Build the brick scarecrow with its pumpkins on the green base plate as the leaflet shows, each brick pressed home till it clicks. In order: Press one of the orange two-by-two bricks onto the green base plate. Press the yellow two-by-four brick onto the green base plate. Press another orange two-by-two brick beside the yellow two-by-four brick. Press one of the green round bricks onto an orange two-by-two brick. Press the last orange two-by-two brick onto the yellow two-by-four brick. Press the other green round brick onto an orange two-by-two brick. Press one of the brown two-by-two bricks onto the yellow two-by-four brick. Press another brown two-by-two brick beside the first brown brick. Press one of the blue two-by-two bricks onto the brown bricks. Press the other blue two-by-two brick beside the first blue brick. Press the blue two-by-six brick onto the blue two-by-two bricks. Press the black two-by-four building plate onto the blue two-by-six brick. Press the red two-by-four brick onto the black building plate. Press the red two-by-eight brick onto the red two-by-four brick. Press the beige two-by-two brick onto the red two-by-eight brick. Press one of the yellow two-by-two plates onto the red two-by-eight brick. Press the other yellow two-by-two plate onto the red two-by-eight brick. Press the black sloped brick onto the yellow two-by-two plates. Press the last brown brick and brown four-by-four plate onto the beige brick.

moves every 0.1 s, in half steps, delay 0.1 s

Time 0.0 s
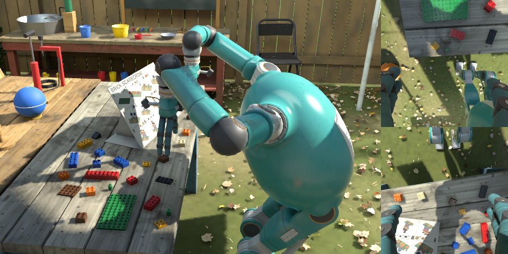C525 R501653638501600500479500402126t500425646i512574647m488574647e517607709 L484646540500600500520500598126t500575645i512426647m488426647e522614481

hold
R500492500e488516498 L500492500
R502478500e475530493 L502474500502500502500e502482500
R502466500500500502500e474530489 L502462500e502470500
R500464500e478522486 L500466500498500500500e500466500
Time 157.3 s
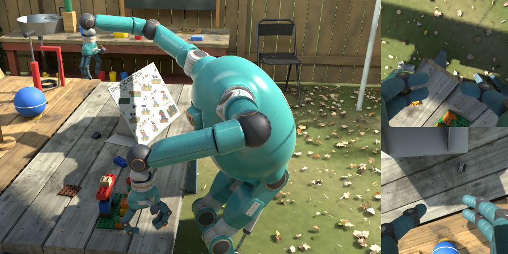C525 R388652714500600500459500409054t500464646i512535647m488535646e455607742 L468692491503600502411503455042t500530629i512471630m488471630e539615493

L518538591500490502500
L518538591500490502500
L516540590500490502500
L516540586500490502500
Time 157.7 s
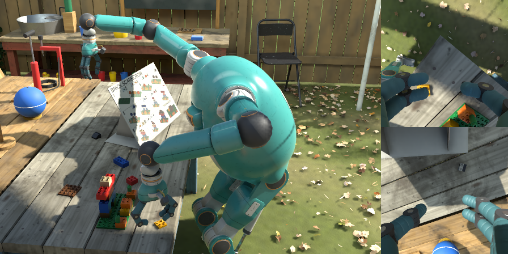C525 R388652714500600500459500409054t500464646i512535647m488535646e455607742 L472700511501600500414501449042t500530629i512471630m488471630e539615493

L514538576500492500500
L511536561502494500500
L507530538502496500500
L505524519
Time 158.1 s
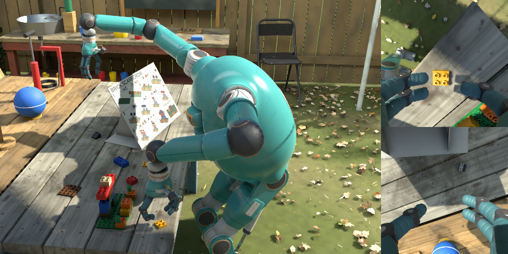C525 R388652714500600500459500409054t500464646i512535647m488535646e455607742 L475709528500600500417500444042t500530629i512471630m488471630e534622492

L502514509
hold
hold
L500500498
hold
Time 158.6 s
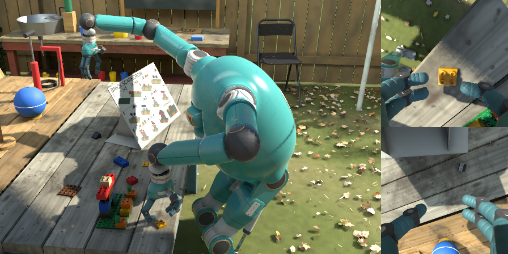C525 R388652714500600500459500409054t500464646i512535647m488535646e455607742 L476712530500600500417500444042t500530629i512471630m488471630e533624491

L500500498
L501500496
hold
hold
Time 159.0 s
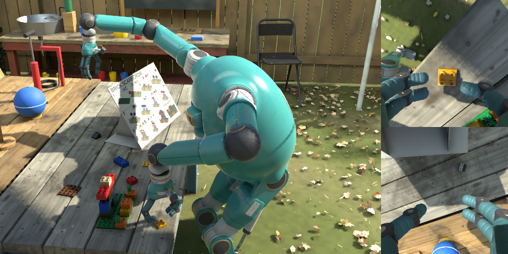C525 R388652714500600500459500409054t500464646i512535647m488535646e455607742 L476712530500600500417500444042t500530629i512471630m488471630e533624491

hold
L498512502e494502499
L497524504498498500500e488510498
L495530503
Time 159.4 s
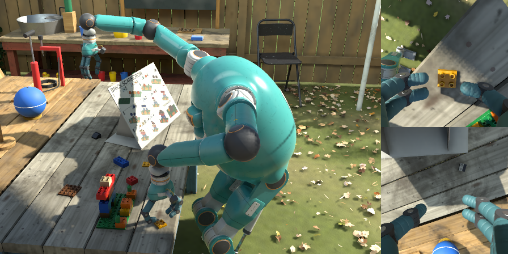C525 R388652714500600500459500409054t500464646i512535647m488535646e455607742 L476714530500600500418500443042t500530629i512471630m488471630e532624491

L496530501
L498524500
L500518500
L500510500
